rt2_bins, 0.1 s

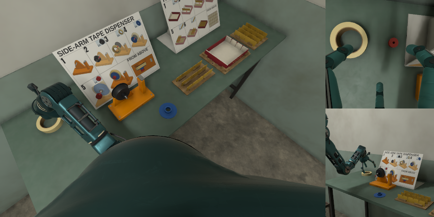R 490 352 97, 37 13 -92, 9 -99 -10, 121, tips 0 -69 152, 60 34 152, -60 34 152. Base. Camera 94 -12 706, 47 -9 -88, -18 -98 0

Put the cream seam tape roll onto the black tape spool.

0 129 141 126 126 139 122 45 128 128 128 128 128 128 128 128 128 128 128 128
